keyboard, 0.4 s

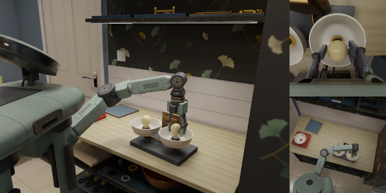R 158 467 1005, 0 100 0, 79 0 -61, 61. Base. Camera 1455, 0 29 96, 100 -1 0

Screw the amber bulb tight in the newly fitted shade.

> q46
